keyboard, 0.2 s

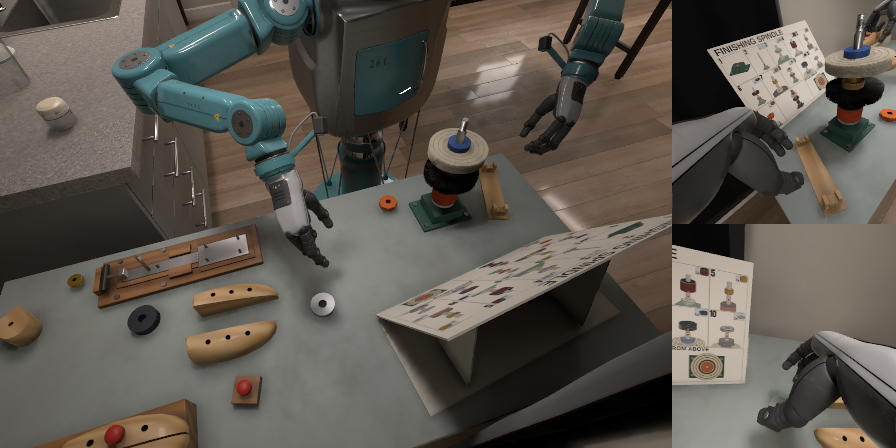R -45 495 338, 45 89 -3, -8 0 -100, 43, tips 15 7 124, 15 87 125, 6 43 74. L 400 530 618, -46 89 0, 0 0 100, 33, tips 15 -23 124, 23 -71 125, 7 -71 125. Base. Camera 661, -4 80 60, 100 5 0

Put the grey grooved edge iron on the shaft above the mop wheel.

R> a43 f14 s18 e6
